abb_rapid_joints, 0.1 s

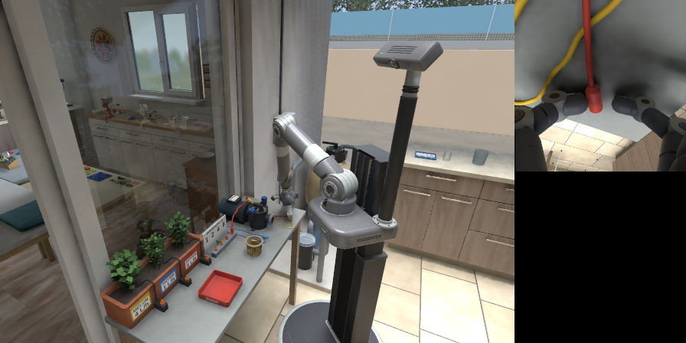R joints 67 58 -21 107 -147 -28 -167, 69 -485 9, -14 5 -99, -33 -94 0, 27, tips 0 -26 158, 30 124 157, 0 24 160, -30 125 157. Torso joints 868. Base. Camera 695 963 1018, -25 -88 -41, -96 28 -1
MoveAbsJ [66.9,57.8,-20.8,106.7,-147.0,-27.5,-167.3], vmax, fine, tool0;
g_MoveTo 26.8;
Set_thumb [0.0,-26.2,157.9];
Set_index [30.3,124.4,157.3];
Set_middle [0.0,23.9,159.9];
Set_ring [-30.3,124.6,156.9];
Set_torso [868.4];
Set_base [0.0,0.0,0.0];

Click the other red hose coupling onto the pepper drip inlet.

MoveAbsJ [66.9,58.1,-20.4,106.6,-147.6,-26.9,-168.4], vmax, fine, tool0;
Set_thumb [0.0,-26.3,158.1];
Set_index [30.3,123.9,157.6];
Set_middle [0.0,24.0,159.8];
Set_ring [-30.3,124.7,156.8];
Set_base [-0.1,0.0,0.0];
